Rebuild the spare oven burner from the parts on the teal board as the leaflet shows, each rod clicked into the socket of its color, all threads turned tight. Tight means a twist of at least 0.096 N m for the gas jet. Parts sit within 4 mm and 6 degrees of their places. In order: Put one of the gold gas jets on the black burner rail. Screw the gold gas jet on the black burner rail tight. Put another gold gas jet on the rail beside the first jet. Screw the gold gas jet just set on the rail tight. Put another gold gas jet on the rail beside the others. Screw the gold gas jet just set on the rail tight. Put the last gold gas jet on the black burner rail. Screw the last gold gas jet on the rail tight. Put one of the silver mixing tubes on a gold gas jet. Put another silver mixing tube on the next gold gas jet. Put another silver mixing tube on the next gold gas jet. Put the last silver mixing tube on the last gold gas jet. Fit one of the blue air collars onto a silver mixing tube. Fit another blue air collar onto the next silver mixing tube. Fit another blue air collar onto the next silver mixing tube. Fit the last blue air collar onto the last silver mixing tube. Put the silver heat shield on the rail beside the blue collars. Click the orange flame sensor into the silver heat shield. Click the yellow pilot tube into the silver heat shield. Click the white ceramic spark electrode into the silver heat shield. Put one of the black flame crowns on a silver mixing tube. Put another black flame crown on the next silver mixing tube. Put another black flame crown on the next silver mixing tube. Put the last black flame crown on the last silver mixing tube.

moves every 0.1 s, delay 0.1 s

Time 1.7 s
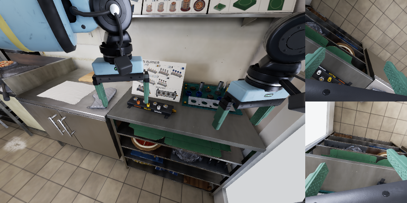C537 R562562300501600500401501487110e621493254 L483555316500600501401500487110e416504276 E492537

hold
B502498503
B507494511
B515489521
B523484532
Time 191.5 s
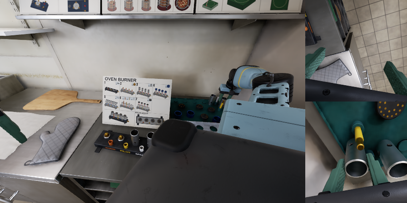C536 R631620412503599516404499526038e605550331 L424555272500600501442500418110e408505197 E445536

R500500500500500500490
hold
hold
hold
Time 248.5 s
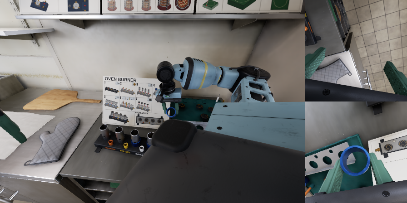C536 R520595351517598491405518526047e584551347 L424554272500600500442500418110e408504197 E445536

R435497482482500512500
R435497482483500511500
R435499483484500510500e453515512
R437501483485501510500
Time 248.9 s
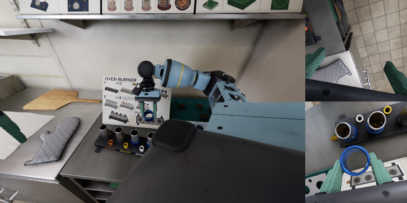C536 R491594343501593464403509521047e563559354 L424554272500600500442500418110e408504197 E445536

R443504485488501509500
R451509487490500507500
R462514491493500505500
R473518494496500503500
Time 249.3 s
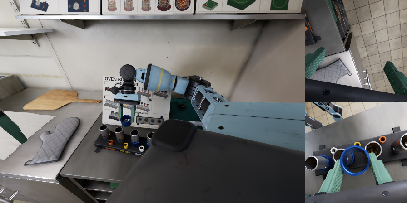C536 R468596337490585447402501520047e547566355 L424555272500600500442500418110e408505197 E445536

R486518497
R495515499500501501500
R499508500
hold
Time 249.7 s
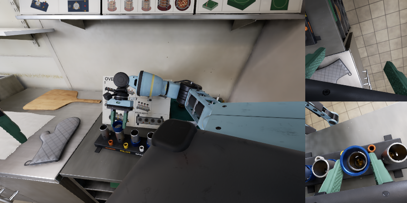C536 R462603336488583445402500521047e544569355 L424555272500600500442500418110e408505197 E445536

hold
hold
R500500500497500501500
R499500499495500501500
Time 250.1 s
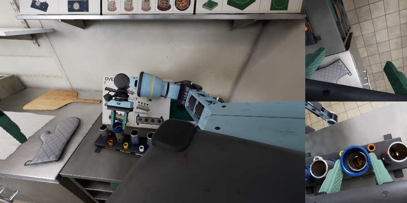C536 R462603336488582444402499521047e544569355 L424555272500600501442500418110e408505197 E445536

R500501499496500501500
R500501499
R500503500
R500505500
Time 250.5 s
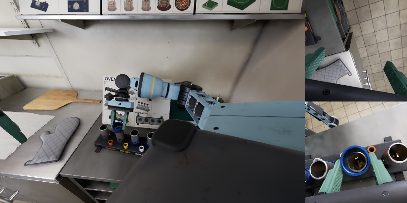C536 R462604336487580441402499521047e544570354 L424555272500600500442500418110e408505197 E445536

R500506500
R500505500
hold
hold
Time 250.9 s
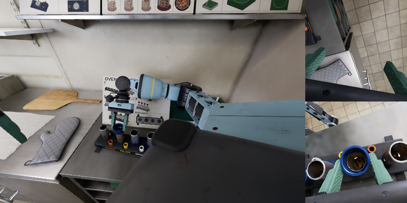C536 R462606336487580441402499521047e545571354 L424555272500600500442500418110e408505197 E445536

R500501500
R500511500
R501522501
R500530501
R500532500
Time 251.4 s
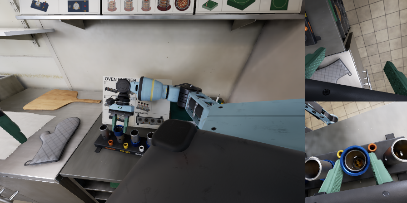C536 R462612336487580441402499521047e545574353 L424555272500600500442500418110e408505197 E445536

R500526500e499506499
R500518500
R500510500
R501506500
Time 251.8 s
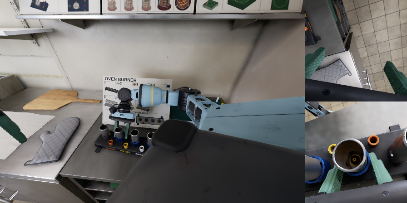C536 R462622336487580441402499521047e545576353 L424554272500600500442500418110e408504197 E445536

hold
hold
hold
R500500500500500500512
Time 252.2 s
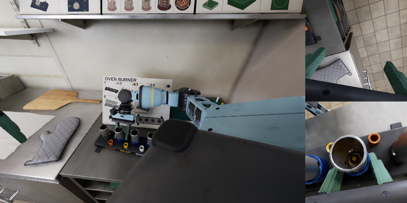C536 R462623336487580441402499521047e545576353 L424554272500600501442500418110e408505197 E445536

hold
hold
hold
R500495500
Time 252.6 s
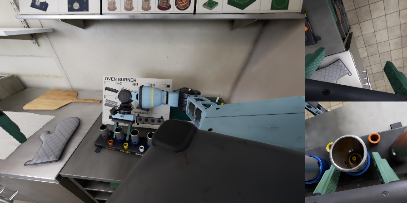C536 R462623336487580441402499521059e545576353 L424554272500600500442500418110e408505197 E445536

R500486500
R500475500
R500468500
R499465500
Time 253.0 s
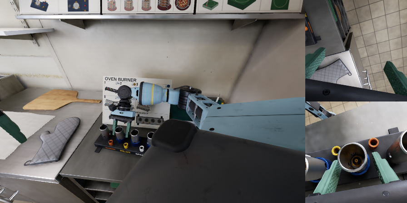C536 R462614336487580441402499521059e545573354 L424554272500600500442500418110e408505197 E445536

R500468500
R500474500
R500479500
R500487500
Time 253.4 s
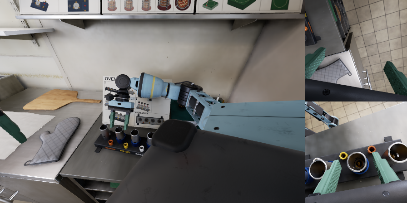C536 R462602336487580442402499521059e545569355 L424554272500600500442500418110e408505197 E445536

hold
R500499500
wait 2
B499502500
B496507500
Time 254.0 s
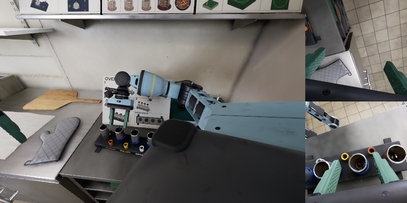C536 R462600336487580441402499521059e544569354 L424554272500600500442500418110e408505196 E445536

B492514500
B489521500
B486527499
B484530499
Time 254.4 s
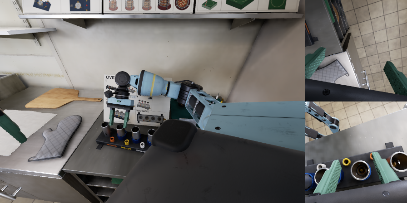C536 R462600335487580441402499521059e544569352 L424554272500600500442500418110e407504195 E445536

B483532500
B483532500
B484530499
B486526499
